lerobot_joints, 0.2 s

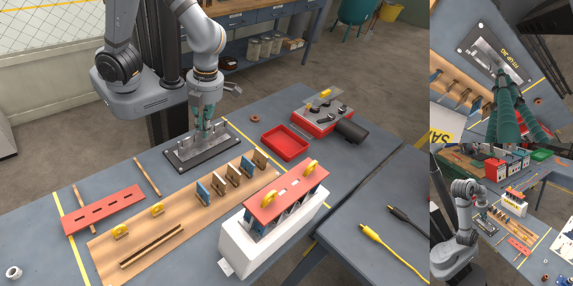R joints -75 -45 11 125 -13 52 107, -41 387 71, 0 0 -100, 1 -100 0, 11. Torso joints 720. Base. Camera 304 847 595, -46 -53 -71, -79 61 6
{"j1.pos": -75.5, "j2.pos": -45.3, "j3.pos": 10.6, "j4.pos": 125.2, "j5.pos": -13.5, "j6.pos": 51.8, "j7.pos": 106.5, "grip.pos": 9, "t1.pos": 719.9, "forward.pos": 0.0, "left.pos": 0.0, "turn_left.pos": 0.0}

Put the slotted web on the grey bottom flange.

{"j1.pos": -75.3, "j2.pos": -45.3, "j3.pos": 11.1, "j4.pos": 125.5, "j5.pos": -13.1, "j6.pos": 50.8, "j7.pos": 106.7, "grip.pos": 0, "t1.pos": 720.0, "forward.pos": -0.2, "left.pos": 0.1, "turn_left.pos": 0.0}
